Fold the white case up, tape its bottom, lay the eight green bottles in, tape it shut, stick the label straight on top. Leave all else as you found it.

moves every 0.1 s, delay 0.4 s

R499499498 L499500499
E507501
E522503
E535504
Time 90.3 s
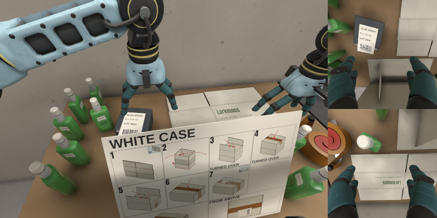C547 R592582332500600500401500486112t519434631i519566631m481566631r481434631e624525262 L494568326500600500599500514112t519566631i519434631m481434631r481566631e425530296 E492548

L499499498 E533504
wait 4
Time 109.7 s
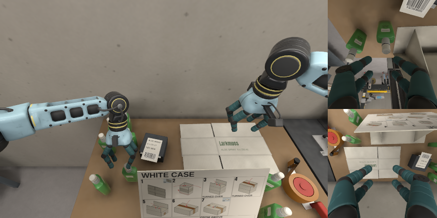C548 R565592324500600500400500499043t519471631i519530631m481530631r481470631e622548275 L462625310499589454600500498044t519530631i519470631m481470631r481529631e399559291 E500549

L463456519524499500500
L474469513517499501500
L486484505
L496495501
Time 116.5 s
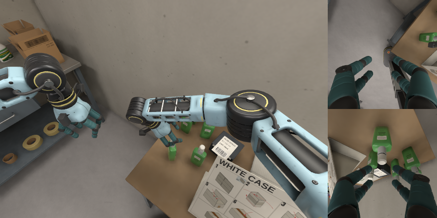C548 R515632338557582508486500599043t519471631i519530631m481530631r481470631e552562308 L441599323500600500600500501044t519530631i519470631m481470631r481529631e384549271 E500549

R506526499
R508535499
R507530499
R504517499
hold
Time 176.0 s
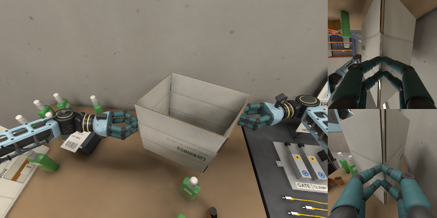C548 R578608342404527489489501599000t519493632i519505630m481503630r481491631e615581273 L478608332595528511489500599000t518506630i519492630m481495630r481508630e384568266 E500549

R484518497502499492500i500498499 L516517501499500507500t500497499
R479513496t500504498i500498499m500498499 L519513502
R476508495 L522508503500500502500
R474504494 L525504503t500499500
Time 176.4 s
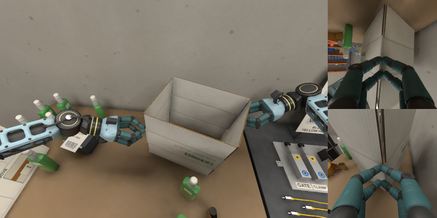C548 R578613343413547486485501599000t519493632i519505630m481503630r481491631e616578275 L483613328587547514484500599000t518506630i519493630m481495630r481508630e383564269 E500549

R474501495t500503498i500498499r500504498 L526501503e513499522
R474500495t500507497i500493497m500493497r500509496 L526500503t500499499m500502499
R475499495t500509496i500489495m500489495r500512494 L524500503t500498499
R482499496t500510496i500488495m500488494r500513494 L517500501
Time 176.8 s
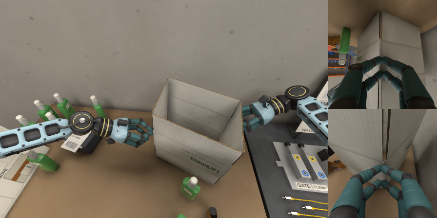C548 R571617342414550486484500599000t519493631i519505630m481504630r481491631e616579273 L491617330586550513484500599000t518506630i519492630m481495630r481508630e387566275 E500549

R489499497t500510496 L510499500i500504499
Rt500510496i500487495r500513494 L503499499
Rt500511495i500486493m500487493r500515493
Rt500512495i500484493m500486493r500516493
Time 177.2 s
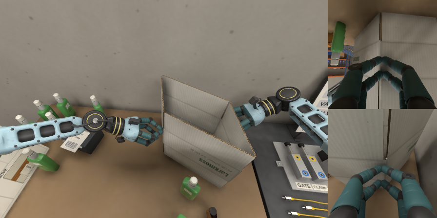C548 R563617340415550486484500599000t519494631i519505629m481503630r481492630e616580272 L499617331586550513484500599000t518506630i519492630m481495631r481508630e392566282 E500549

R500499499t500513494i500483492m500485492r500517492
R504499499t500514493i500482491m500483491r500518491 L495499498m500503498
R510499500t500515493i500480490m500482490r500520490 L489499497
R520499502t500509496i500489495m500491496r500511495 L479499495
R529499503t500504498i500497498m500498499r500503498 L470499494
R535498504500501498500t500511495i500487493m500488494r500513494 L463498493500500502500
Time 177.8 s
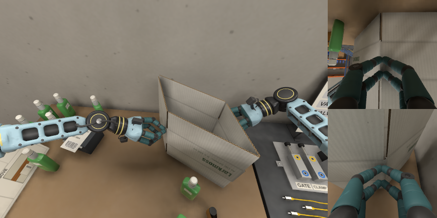C548 R562617340414550486484500599000t519494631i519504630m481503630r481492631e616581272 L500617331586550514484500599000t518506630i519493631m481495631r481508630e392565282 E500549

R535496504501500496500t500518490i500476485m500478486r500524486 L463497494500500503500
R525496503t500519490i500475485m500477485r500525485 L474497495499500503500
Rt500519489i500474483m500476484r500526484
R504499500t500520489i500473483m500475484r500527484
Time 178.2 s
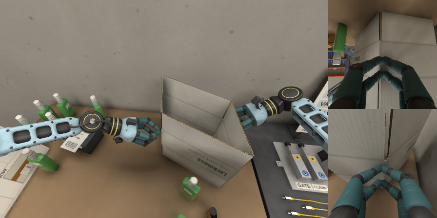C548 R569617341414550486484500599000t519494631i519505631m481504630r481491631e616580273 L492616330585550514484500599000t518506630i519493631m481495630r481508630e387565275 E500549

Rt500521488i500472482m500474483r500528483 Lm500504499
Rt500514492i500480488m500482489r500520489 Lr500497499
R501497498500500499500t500510494i500485492m500487492r500514492 L498497498i500503498m500503499
R508483499500500497500t500503497i500494495m500495496r500507495 L491483497500500503500t500503500i500498499m500498500r500501500
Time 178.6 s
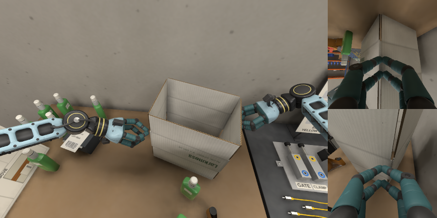C548 R578616343416552487484500599000t519495631i519505630m481502630r481492630e616578274 L484616329584553514484500599000t518506630i519493631m481495630r481508630e385563271 E500549

R515466501501500494500t500490499i500509499m500510500r500493499e508482501 L484466496500500506500t500513501i500489501m500489501r500510501
R515447501501500494500t500482500i500519501m500521501r500484501e510476501 L483448496500500506500t500518501i500483501m500483501r500515501
R511440500t500483501i500519502m500520502r500484502 L487439499497499504500
R505454499500500498500t500490501r500489501 L486448511485494502500t500507500i500492500m500491500
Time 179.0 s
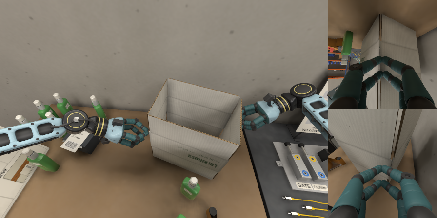C548 R578615343416553487484500599000t519494631i519505630m481503630r481492630e616577274 L484615328584553513484500599000t518506630i519493630m481495630r481508630e384562271 E500549

R502475499t500497500i500505500m500505500r500496500 L483463526472487499500r500503500
Ri500501500 L479475538462481498500t500499500
R499499500500500500500t500501500 L477479543459478498500i500501500
Rr500501500 L476479544459477500500
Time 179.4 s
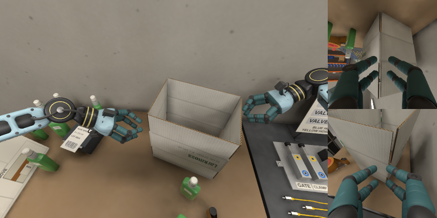C548 R583598344420558488485500599028t519477631i519521631m481521631r481478631e620570274 L479598328580558514483501598030t518523631i519478631m481480632r481521631e381554267 E500549

Rt500501500i500499500m500499500 L475479543459477501500e519488532
R500499498t500501500 L475479542460476502500r500499500
L476480542460476503500t500499500i500501500m500501500
Rt500501500i500499500r500501500 L477481542460476505500
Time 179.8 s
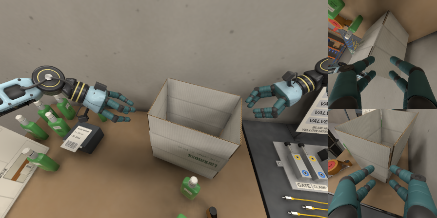C548 R583595344420559487485500599032t519476631i519524631m481523631r481476631e620569274 L471589340579561505463542583030t518523631i519477631m481477631r481523631e385552275 E500549

L479483539462477505500
L485487527474483504500
L493493512487491503500
hold
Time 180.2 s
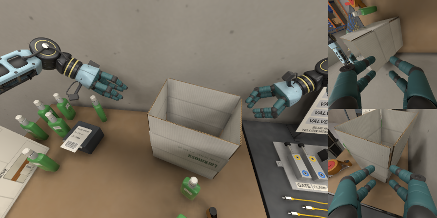C548 R583595344420559488485500599030t519477631i519523631m481523631r481477631e620569274 L463582355578563496444572541029t518522631i519478631m481478631r481522631e394548287 E500549

hold
hold
B500500499
B496503490
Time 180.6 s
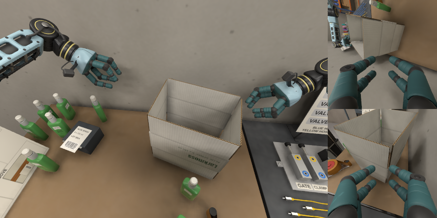C548 R583595343420559487485500599029t519478631i519522631m481523631r481478631e620569273 L458579364576564491436577508028t518522631i519478631m481478631r481522631e400546293 E500549

B489508473
B482514455
B477519442
B474521436
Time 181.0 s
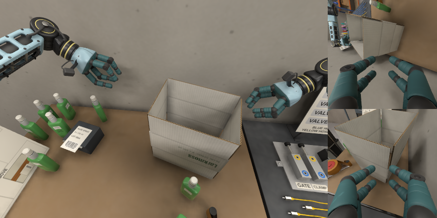C548 R583595344420559488485500599029t519478631i519522631m481523631r481478631e620569274 L458579364576564491436577508028t518522631i519478631m481478631r481522631e401546293 E500549

B474520436
B478517445
B484513459
B491507478
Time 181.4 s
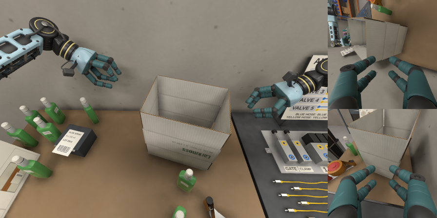C548 R583595343420559487485500599029t519478631i519522631m481523631r481478631e620569269 L458578363576565491436576508028t518522631i519478631m481478631r481522631e400546293 E500549

hold
hold
hold
hold
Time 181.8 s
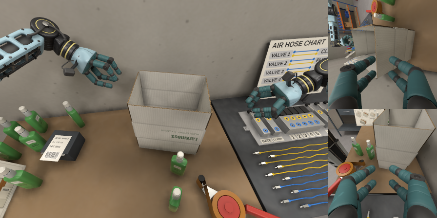C548 R583595344420559488485500599029t519478631i519522631m481523631r481478631e620569275 L458578364576564491436576508028t518522631i519478631m481478631r481522631e401546295 E500549

hold
hold
hold
hold
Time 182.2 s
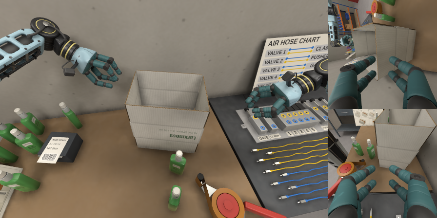C548 R583595343420559487485500599029t519478631i519522631m481523631r481478631e620569273 L458579364576564491436576508028t518522631i519478631m481478631r481522631e400546293 E500549

hold
hold
hold
R491503501489511498500 L499507498
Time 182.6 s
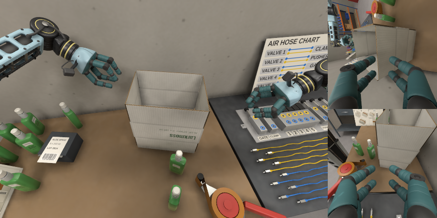C548 R583595344420559488485500599029t519478631i519522631m481523631r481478631e620569274 L458579364576564491436576508028t518522631i519478631m481478631r481522631e401546293 E500549

R483508503477522495500 L499516498
R476511506468531494500 L499524499
R475512506465534494500 L498527499
R474512507465535495500 L498529499
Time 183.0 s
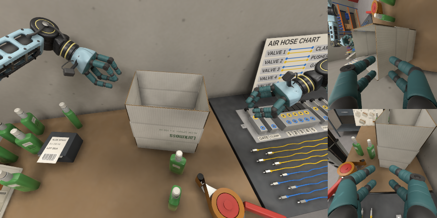C548 R583595344420559488485500599029t519478631i519522631m481523631r481478631e620569274 L458579364576564491436576508028t518522631i519478631m481478631r481522631e400546293 E500549

R474513507466535496500 L498530498
R473513507466535497500 L499530498
R473513506466535498500 L499529499
R473513506466536499500 L499529499
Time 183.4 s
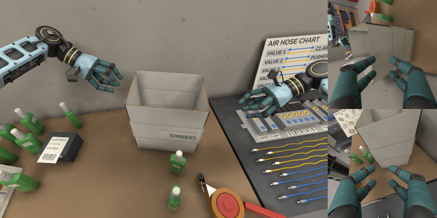C548 R576599346421561493520536591028t519478631i519522631m481523631r481478631e620570272 L458587364576564491436577508028t518522631i519478631m481478631r481522631e400549293 E500549

R474513506467536500500 L500529499
R475512507467536501500 L500529498
R477511506469534501500e498499504 L500528498
R483507504478524501500 L499519498
